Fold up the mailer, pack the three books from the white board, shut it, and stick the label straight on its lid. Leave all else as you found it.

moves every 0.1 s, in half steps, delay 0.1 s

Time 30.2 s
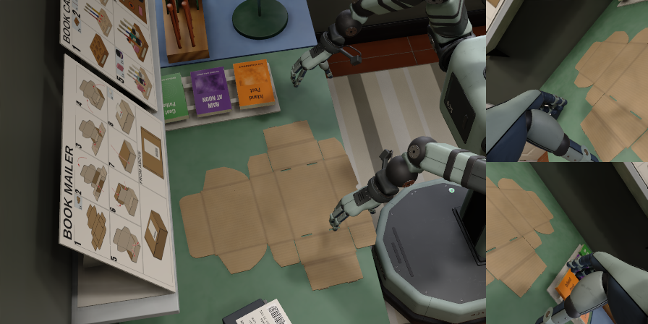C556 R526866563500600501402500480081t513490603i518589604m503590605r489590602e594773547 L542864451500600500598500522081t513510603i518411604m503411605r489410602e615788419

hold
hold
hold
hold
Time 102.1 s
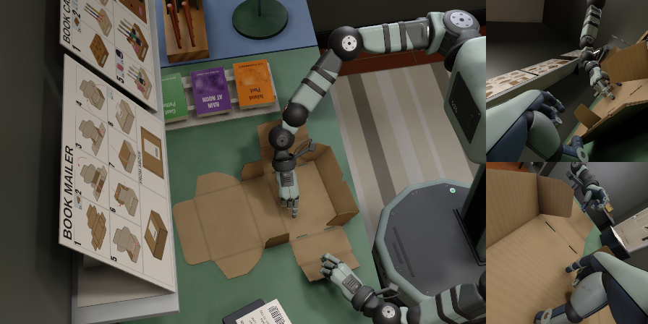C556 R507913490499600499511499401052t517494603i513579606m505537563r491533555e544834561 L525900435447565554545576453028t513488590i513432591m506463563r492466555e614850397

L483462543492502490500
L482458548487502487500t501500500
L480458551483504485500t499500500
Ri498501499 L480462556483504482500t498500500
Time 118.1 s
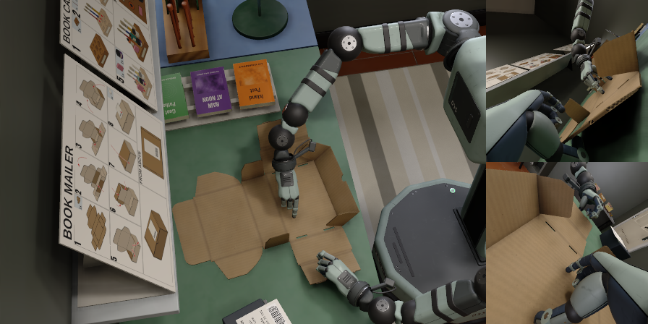C556 R507913490499600499511499401052t517494603i513580606m505537563r491533555e544834560 L524906438448568552548573452029t514489591i513432591m506463563r492466555e612853398

L496490502507502504500t500499500
L497482505
L494472510t499499500
L491460518495502497500t499500500
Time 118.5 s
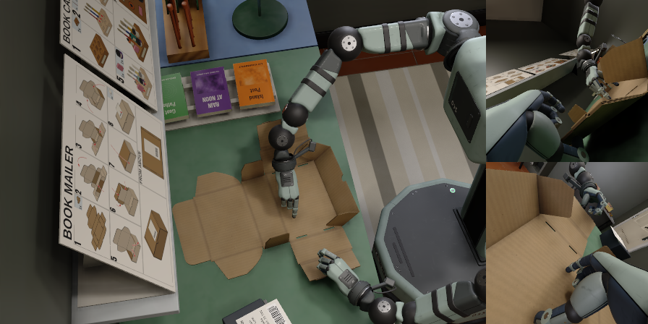C556 R507913490499600499511499401052t517494603i513580606m505537563r491533555e544834560 L524902439447565554546576454028t514489591i513432591m506463563r492466555e613852398

L488454528491504492500e513446487
Ri499501499 L485450540488504485500e508438491
L480452551483504482500e497434498
Ri499501500 L477456564481506481500e484436507
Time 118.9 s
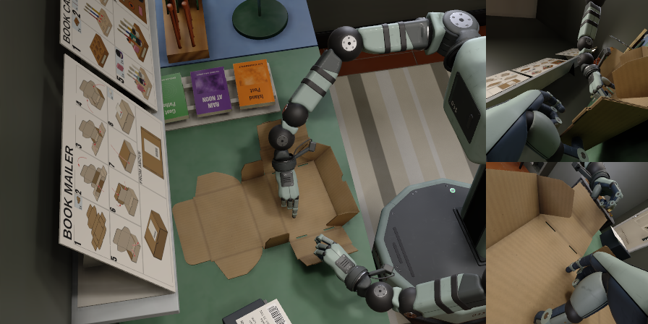C556 R507913490499600499511500401052t517494603i513580605m505537563r491533555e544834560 L522892445453572551550569448029t513489591i513432591m506463563r492466555e613840397

L476462570481506481500e473442514
Ri499500500 L477472572483504485500t500500499
Ri499499500 L474478576487504490500
L476490574493504493500
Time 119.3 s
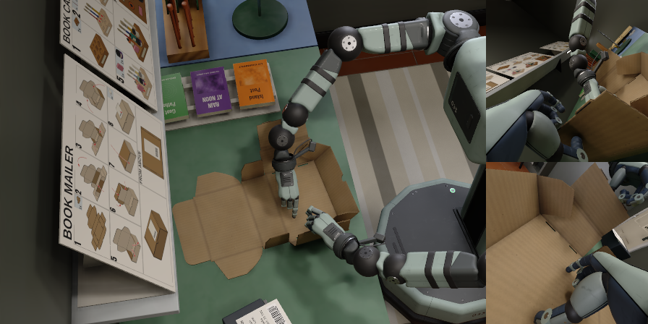C556 R507913490499600499511500401052t517494603i513580606m505537563r491533555e544834560 L518884460463583542555556438029t512489591i513432591m506463563r492466555e605830401

L477498572494504494500
L477506568496504495500
Ri499498501 L479510560496504495500
L488510535t501500500
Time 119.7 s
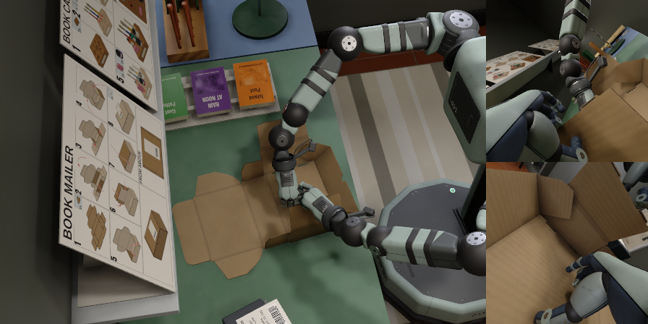C556 R507913490499600500511500401052t517494603i513580605m505537563r491533555e544834560 L514883475468586539555551434028t512489590i513432591m506463563r492466555e595827408

L494506513
hold
hold
hold
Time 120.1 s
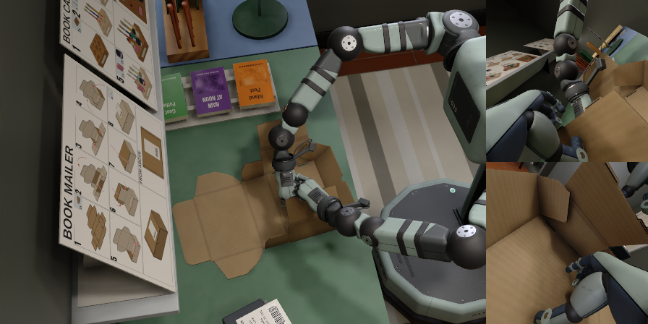C556 R507913490499600499511499401052t517494603i513580606m505537563r491533555e544834560 L513883478469587539555550433028t513489590i513432591m506463563r492466555e594827408

Ri499499500
hold
Ri499500499 L499506497
hold
Ri499501500 Lt501501500
Ri499500500
hold
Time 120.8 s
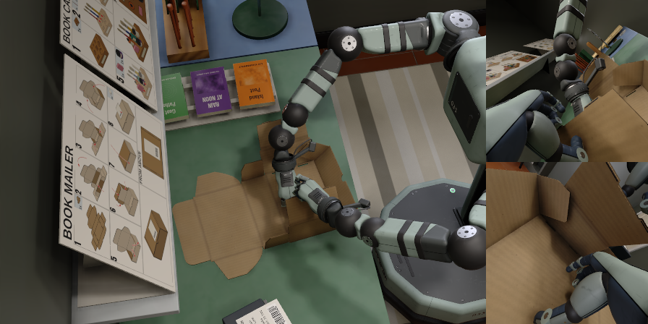C556 R507913490499600500511500401052t517494603i513580606m505537563r491533555e544834560 L513884478469587539555550433029t513489590i513432591m506463563r492466555e595827408

Ri499499500
hold
Ri499498501
hold
Ri499497501
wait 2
Ri499498500 Lt499500500
hold
Ri499499500
hold
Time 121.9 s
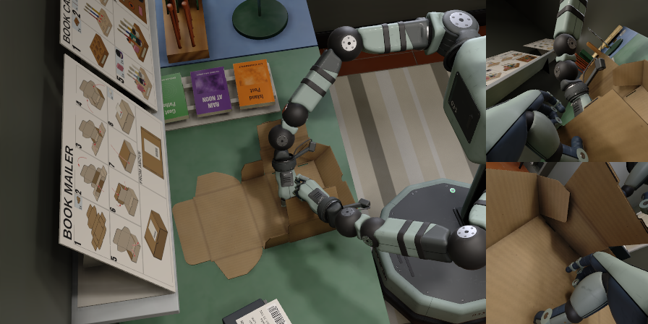C556 R507913490499600499511500401052t517494603i513580606m505537563r491533555e544834560 L513884478469587539555550433029t513489591i513432591m506463563r492466555e595827408

hold
hold
hold
hold
hold
Lt501500500
hold
hold
Lt500499500
Ri499499500
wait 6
Lt501501500
hold
hold
hold
hold
hold
Ri499498500 Lt499500500
hold
hold
hold
Ri499497501
hold
Ri499496501
Lt500499500
hold
hold
hold
hold
hold
L501490479497500498500
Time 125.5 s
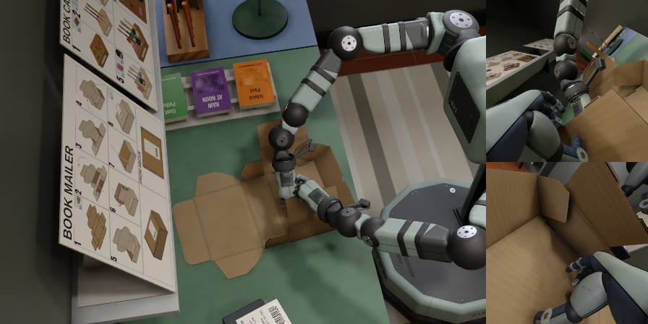C556 R507913490499600499511499401052t517493603i513579606m505537563r491533555e544834560 L513884478469587539555550433028t513489591i513432591m506463563r492466555e595827408

L505472461494500494500
L509458454489500491500
L507454462484504488500t501501499e522452499
L492464479478512486500e495452520
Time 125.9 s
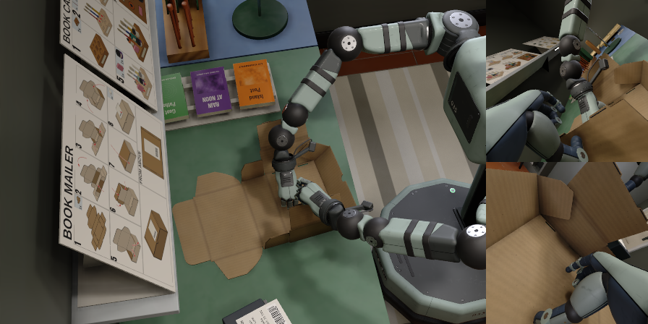C556 R507913490499600499511499401052t517493603i513579606m505537563r491533555e544834560 L515878472472589535556545431028t513488591i513432591m506463563r492466555e599822407

L475482491477518488500t500501500
Ri499496501 L451510488478522498500
L430532476481526507500
L423546469483528513500
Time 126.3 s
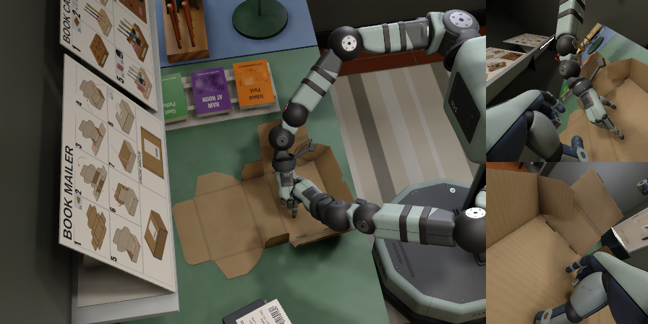C556 R507913490499600499511499401052t517494603i513579606m505537563r491533555e544834560 L509874467480596522547529417029t513489591i513432591m506463563r492466555e590816416

L425548470484526514500
Ri499497500 L434542474487522510500
Ri499498500 L448534477488518509500
L469520486
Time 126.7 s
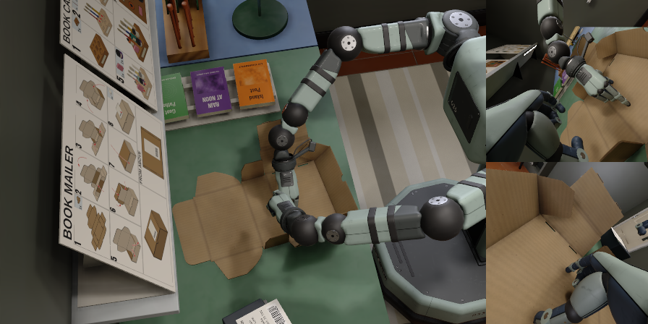C556 R507913490499600499511499401052t517493603i513579606m505537563r491533555e544834560 L494883461476596516528522407029t513489591i513432591m506463563r492466555e578826427

Ri499499500 L487510494498502503500
hold
hold
hold
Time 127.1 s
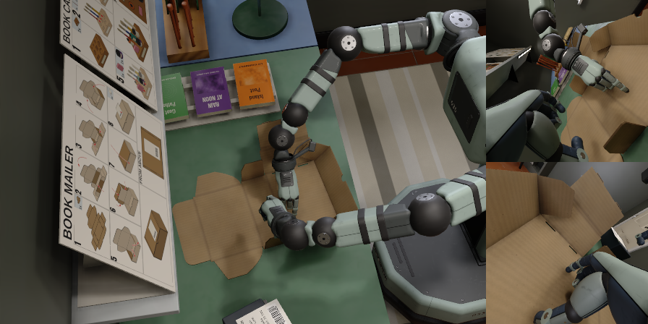C556 R507913490499600499511499401052t517494603i513580606m505537563r491533555e544834560 L492884460474595514526521406029t513489591i513432591m506463563r492466555e577827428

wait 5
Lt500500502i500499503m500500501
Lt502504508i500493510m499498513r500502507
Lt501511512i502485513m498486531r499496527
Lt499518510i503485509m498460539r498470544
Lt499516505i504489503m499451528r496446538
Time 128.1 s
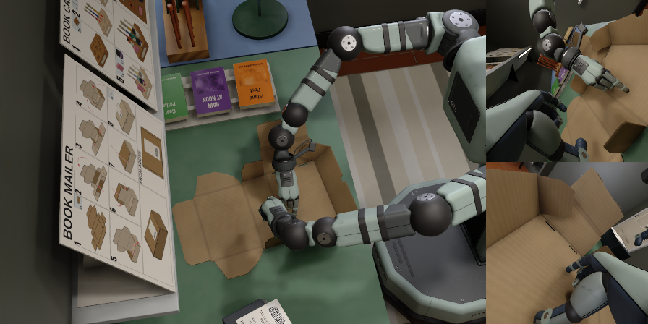C556 R507913490499600499511500401052t517494603i513580606m505537563r491533555e544834560 L492884460474595514526521406045t514497601i514420603m504458586r492467573e577827428

Lm500466511r497455520
Lt500503500i502497500m500482501r501470502
Ri498499500 Lt499502500i501498500m500492500r501487498
hold
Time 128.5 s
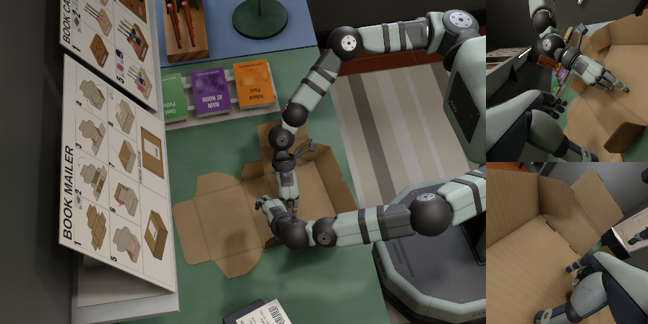C556 R507913490499600499511500401052t517494603i513580606m505537563r491533555e544834560 L492884460474595514526521406081t513509603i517411604m503414605r489415603e577827428

Lt500501500
hold
Ri499499500
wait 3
L500512493503500499500t500498501i500502501m500501500r501502500
L500520488504502500500t500494501i500505501m500505499r501505500
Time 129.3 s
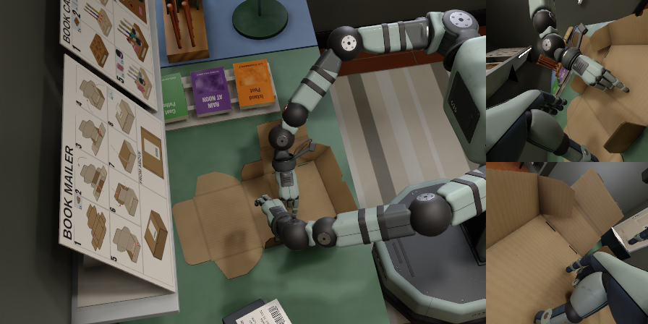C556 R507913490499600500511500401052t517494603i513580606m505537563r491533555e544834560 L492884460474595514526521406081t513511603i518411604m503411606r489410602e577828428

L501526484506502501500t500491501i500508501m500508499r500508500
L501530484508502502500t500490501i500509501m500510500r500510500
Ri499498500 L503532483508502502500t499490500i500510500m500511500r500511500
L503530483508502502500t499489500i500510500m500511500r500511500
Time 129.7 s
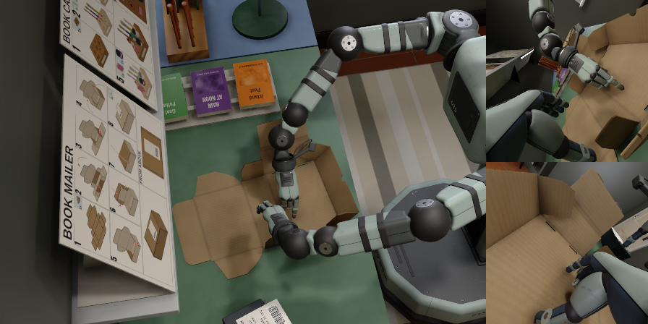C556 R507913490499600500511500401052t517494603i513580606m505537563r491533555e544834560 L492889457473594519524526407068t513500605i518421606m503420605r490420602e577833426

L502528485508500502500t500489500i500510500m500511500r500511500
Ri499498501 L500524488506500501500t500489500i500510500m500511500r500511500
Ri499497501 L500514493t500499500i500499500m500500501r500505500
Lt501491499i500505500m500502500r500505500
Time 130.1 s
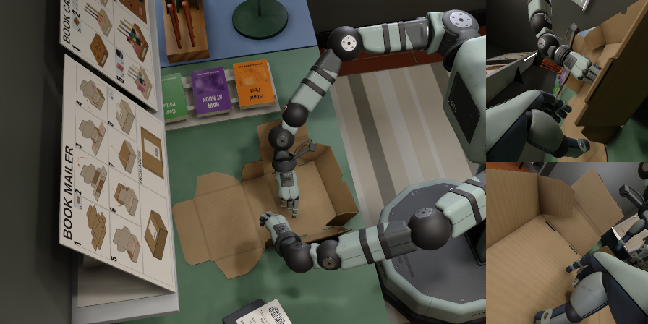C556 R507913490499600500511500401052t517493603i513580605m505537563r491533555e544834560 L493893455472593524523531408045t513489605i517432606m503432605r490432602e578837425

L498504499t500501500i500502500m500502500r500501500
Lt500497500i500505500m500506500r500503500
Lt500494499i500504499m500503499
Lt501480496i500511498m500505499
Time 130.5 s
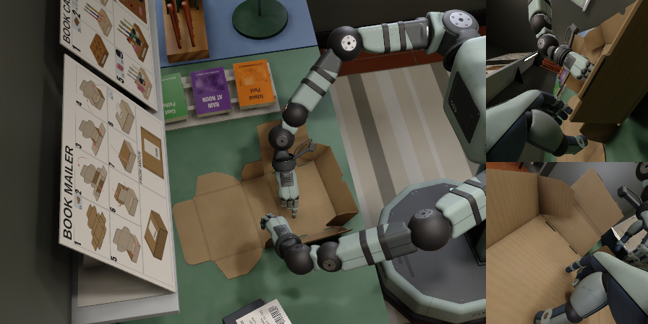C556 R507913490499600499511499401052t517494603i513580606m505537563r491533555e544834560 L493893455472593524523531408038t513486605i517435606m503435605r490436602e578838425

Lt500499500i500502500m500501500
hold
Lt499510502i500496501
Li500498500
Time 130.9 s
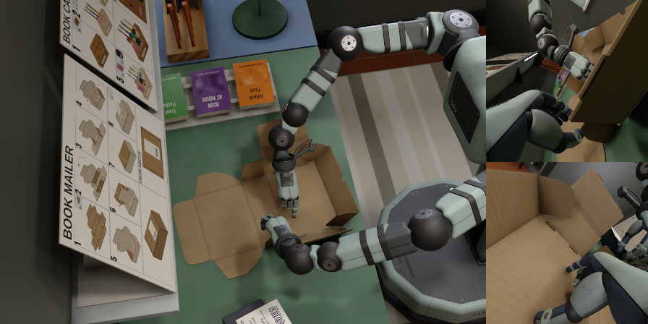C556 R507913490499600499511499401052t517494603i513580606m505537563r491533555e544834560 L493893455472593524523531408030t513481604i517439605m503438605r490437602e578838425

Lt500502500
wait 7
Ri500498500
hold
hold
Ri499497501
hold
Ri499496501
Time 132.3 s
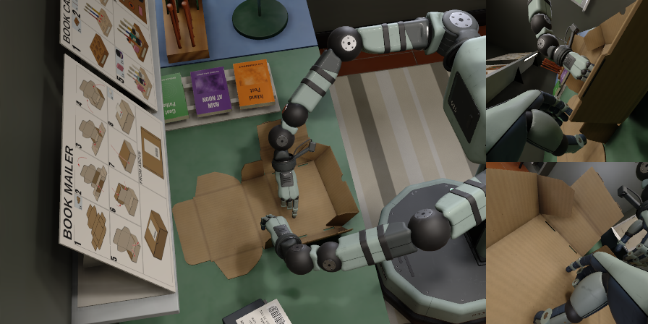C556 R507913490499600499511500401052t517494603i513580606m505537563r491533555e544834560 L493893455472593524523531408033t512484604i517438605m503438605r490437602e578838425

hold
hold
hold
Ri499497500
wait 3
Ri499497501
hold
Ri499496501
hold
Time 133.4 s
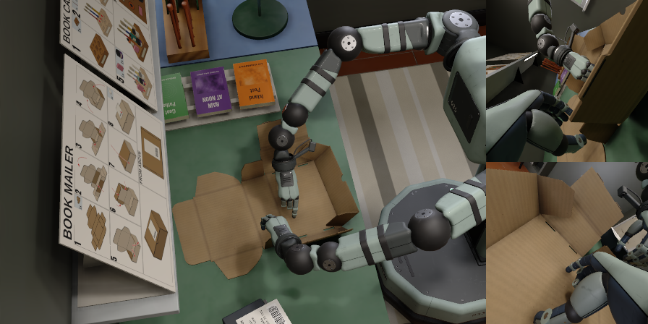C556 R507913490499600499511499401052t517493603i513580606m505537563r491533555e544834560 L493893455472593524523531408033t512484604i517438605m503438605r490437602e578838425

hold
hold
Ri499497500
hold
hold
hold
Ri499497501
Ri499496501
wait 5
L498524503498500499500t500496500i500503500m500503500r500503500
Ri499497500 L499542506496500500500t501492498i500504499m500503499
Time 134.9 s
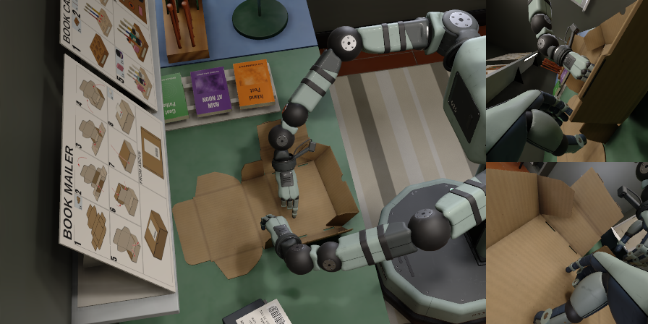C556 R507913490499600499511499401052t517493603i513580606m505537563r491533555e544834560 L493894455472593524523531408033t512484604i517438605m503438605r490437602e578838425

L496546510492500498500t500499500i500501500m500501500r500501500
L495538509490498496500t500497500i500502500m500501500r500501500
Ri499497501 L495524504492498498500t501487497i500507499m500504499
L496512502t500500501i500501500m500501500
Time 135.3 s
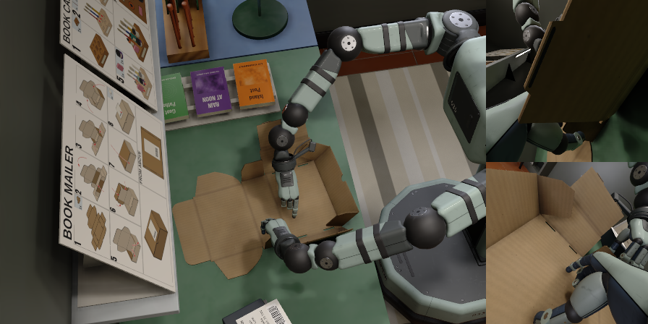C556 R507913490499600499511500401052t517493603i513580606m505537563r491533555e544834560 L493902457473595518524525406022t513476604i517443605m503441605r490440602e576840428

Ri499496501
hold
hold
Ri499497500
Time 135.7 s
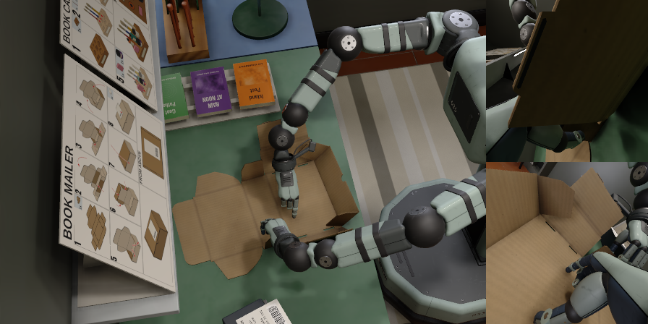C556 R507913490499600499511499401052t517493603i513580606m505537563r491533555e544834560 L493902457473595517524524406025t513479605i517442605m503441605r490440602e576840428

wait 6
L498504499t500497499i500501500m500501500r500502500
Ri500496501 Lt500494499i500504500m500505500r500505500
Lr500505500
Lt500496500i500504500m500505500r500505500
Lt500497500i500504500m500505500r500505500
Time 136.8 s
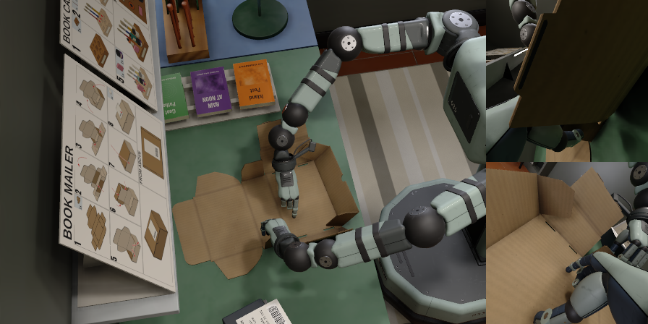C556 R507913490499600499511499401052t517493603i513580606m505537563r491533555e544834560 L493902457473595517524524406018t513475604i517445605m503445605r490444602e576840428

Lt500497500i500504500m500505500r500505500
Ri499496501 Lt500497500i500504500m500505500r500505500
Lt500497500i500504500m500505500r500505500
Lt500496500i500504500m500505500r500505500
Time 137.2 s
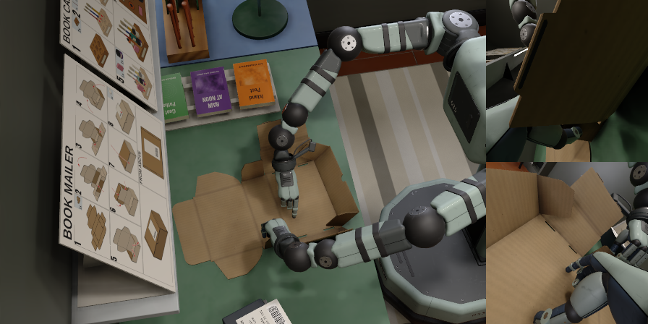C556 R507913490499600499511499401052t517493603i513579606m505537563r491533555e544834560 L493902457473595517524524406008t513471604i517450605m503451605r490451602e576840428

Li500505500m500505500r500506500
Ri499497500 Lt500496500i500505500m500505500
Ri499498500 Lt500501500i500505500m500501500
Lt500495498i500502499m500502499r500503500
